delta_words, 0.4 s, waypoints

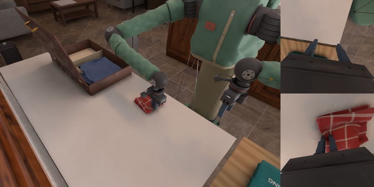R 92 723 688, -5 100 7, -63 -9 77, 13. L 376 547 497, -8 99 -7, 78 10 62, 61. Base. Camera 736, 1 67 74, 100 -1 0

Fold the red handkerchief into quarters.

R left 2 away 3 close 7 L right 0 B500500500
